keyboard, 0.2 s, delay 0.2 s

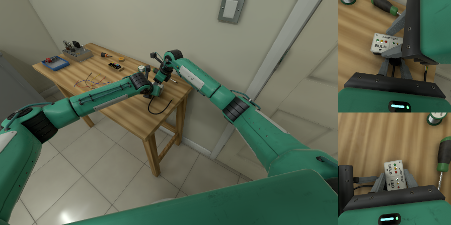R -82 490 638, -49 86 16, 33 1 94, 54. L -77 511 585, 22 77 59, 94 -1 -35, 31. Camera 529, 0 76 65, 100 0 0

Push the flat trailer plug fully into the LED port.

R> r1 z16 L> r2 z17
